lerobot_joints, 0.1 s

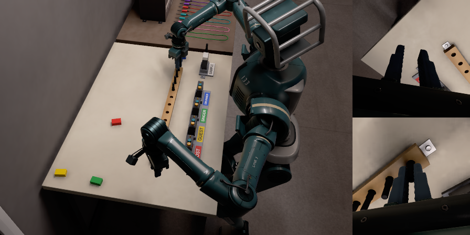R joints 113 61 -123 108 -83 75 -112, 429 -310 912, -1 0 -100, -42 -91 1, 10. L joints 111 80 -91 107 -81 107 -116, 382 410 1055, 1 0 -100, 58 -82 1, 23. Torso joints 368. Base. Camera 217 989 1995, 11 -65 -75, -98 -18 1
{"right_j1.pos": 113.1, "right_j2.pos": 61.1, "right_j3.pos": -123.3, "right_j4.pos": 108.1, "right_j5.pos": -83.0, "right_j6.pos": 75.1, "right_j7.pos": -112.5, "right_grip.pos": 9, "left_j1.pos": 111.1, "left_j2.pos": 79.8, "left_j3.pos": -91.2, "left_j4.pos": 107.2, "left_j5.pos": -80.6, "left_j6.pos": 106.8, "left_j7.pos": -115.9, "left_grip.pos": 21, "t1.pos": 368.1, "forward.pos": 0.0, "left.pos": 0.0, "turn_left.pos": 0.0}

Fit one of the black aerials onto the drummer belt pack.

{"right_j1.pos": 115.2, "right_j2.pos": 61.7, "right_j3.pos": -121.9, "right_j4.pos": 108.7, "right_j5.pos": -81.5, "right_j6.pos": 78.0, "right_j7.pos": -113.4, "right_grip.pos": 0, "left_j1.pos": 111.2, "left_j2.pos": 79.8, "left_j3.pos": -91.2, "left_j4.pos": 107.3, "left_j5.pos": -80.6, "left_j6.pos": 106.8, "left_j7.pos": -115.9, "left_grip.pos": 21, "t1.pos": 368.0, "forward.pos": 0.0, "left.pos": 0.0, "turn_left.pos": 0.0}
